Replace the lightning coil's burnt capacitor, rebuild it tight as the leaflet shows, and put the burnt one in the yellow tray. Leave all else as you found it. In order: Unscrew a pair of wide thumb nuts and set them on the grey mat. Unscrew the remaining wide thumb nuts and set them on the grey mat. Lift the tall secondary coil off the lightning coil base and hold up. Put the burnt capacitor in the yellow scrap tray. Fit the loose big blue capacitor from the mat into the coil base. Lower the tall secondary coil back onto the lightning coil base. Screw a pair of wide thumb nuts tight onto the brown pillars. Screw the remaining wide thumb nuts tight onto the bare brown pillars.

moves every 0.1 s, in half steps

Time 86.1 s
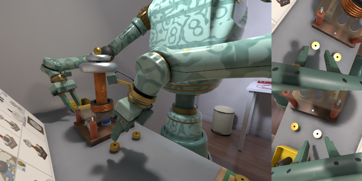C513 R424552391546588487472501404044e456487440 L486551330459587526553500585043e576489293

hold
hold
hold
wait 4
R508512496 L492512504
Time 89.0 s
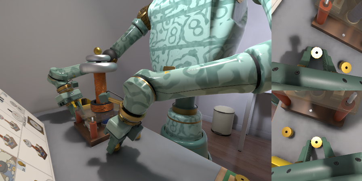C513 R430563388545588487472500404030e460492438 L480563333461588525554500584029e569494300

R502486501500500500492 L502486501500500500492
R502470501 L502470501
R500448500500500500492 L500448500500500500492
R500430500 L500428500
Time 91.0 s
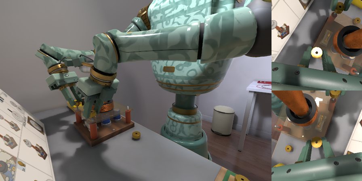C513 R438540369545588487472500404029e457488433 L461540343461589525554500584029e550486303

R502504501500508500500 L502504501500508500500
R502506501500516500500 L500506500500516500500
R500506500500524500500 L500506500500524500500
R499508502500528500500 L502504501500528500500
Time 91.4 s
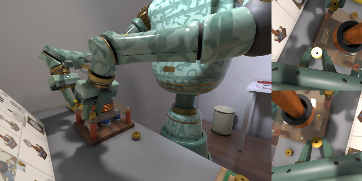C513 R438542369543588481459500409029e458490436 L461542343465588531565500576029e550486304

R502506501500530500500 L502504501500530500500
R500504503500528500500 L502504501499528502500
R500502503500522500500 L503502500499522502500
R500504503500518500500 L503502500499518502500
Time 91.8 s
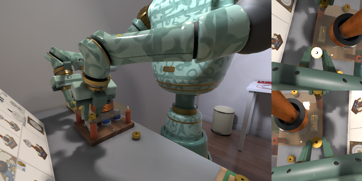C513 R438542369538588473442500419029e460492441 L462542343471588537578500562029e547485305

hold
R500504503500502500500
hold
hold
R500498500 L500498500500500500500
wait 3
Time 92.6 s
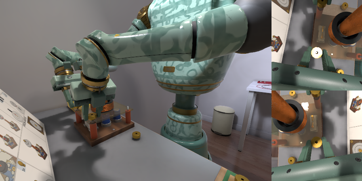C513 R438542369537588472440500420029e460493442 L462542343472588538580499560029e546484305

R500500500500500500510 L500500500500500500510
R500500500500500500504 L500500500500500500505
R502498501500500500497
R502498501
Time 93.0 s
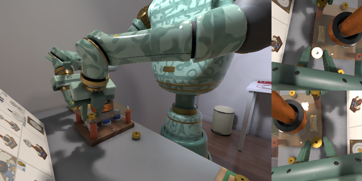C513 R438542369537588472440500420036e460493442 L461543343472588538580499560034e546484305

R503500502500492500500 L500498500499492502500
R505500506500472500500 L498500496499472502500
R502498511500464500500 L500502490500464500500
R489498512500478500497 L509500484500478500500
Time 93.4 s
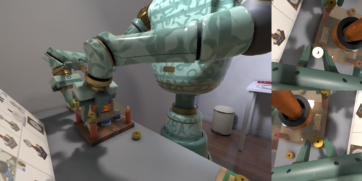C513 R438542370542588479455500411037e459491439 L462543342466588532568499573034e549485304

R482500512 L516500484
R484500501 L518500495
R498498489 L508500513
R525498478 L484500530
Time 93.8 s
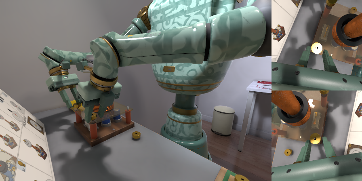C513 R436542369542588480456501410034e458489436 L463543342465588531567500574034e551486302

R540500482 L470500533
R529500496 L474500516
R508500513 L491498491
R477500523 L518498471
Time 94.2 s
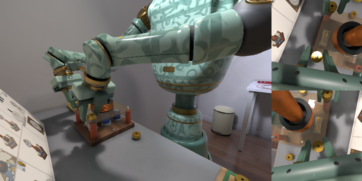C513 R440542368542588479456500410034e459491438 L460543343466588532567500574034e547485306

R464500523 L534498470
R471500509 L526498487
R494500491 L508498513
R524500480 L484500530
